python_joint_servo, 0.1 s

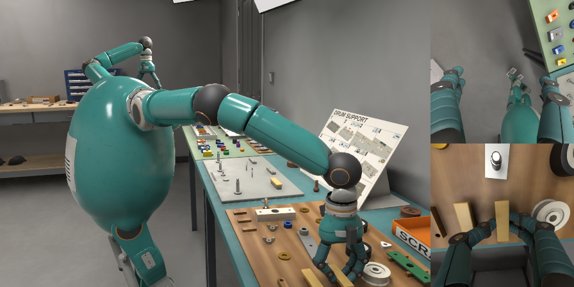R joints 9 103 -53 52 -41 61 144, 197 -797 23, 6 -1 -100, 94 -34 6, 15, tips 0 -16 144, 12 16 146, -12 16 146. L joints 101 121 -72 101 -70 111 -44, 260 542 326, -1 2 -100, 65 -76 -2, 126, tips 0 75 145, 12 -74 147, -12 -74 147. Torso joints 487. Base. Camera -333 -1211 469, 48 84 -24, 87 -50 -2
right.servo_j([0.164, 1.798, -0.923, 0.901, -0.712, 1.058, 2.519])
right.gripper.move(0.015)
right.move_thumb(0.000, -0.016, 0.144)
right.move_index(0.012, 0.016, 0.146)
right.move_middle(-0.012, 0.016, 0.146)
left.servo_j([1.764, 2.109, -1.259, 1.763, -1.215, 1.945, -0.761])
left.gripper.move(0.126)
left.move_thumb(0.000, 0.075, 0.145)
left.move_index(0.012, -0.074, 0.147)
left.move_middle(-0.012, -0.074, 0.147)
torso.move(0.487)
base.move(0.000, 0.000, 0.000)

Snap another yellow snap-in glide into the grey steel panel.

right.servo_j([0.154, 1.848, -0.919, 0.922, -0.683, 1.082, 2.516])
right.gripper.move(0.000)
right.move_thumb(0.000, 0.020, 0.121)
right.move_index(0.012, -0.015, 0.130)
right.move_middle(-0.012, -0.016, 0.129)
left.servo_j([1.763, 2.109, -1.260, 1.762, -1.215, 1.945, -0.762])
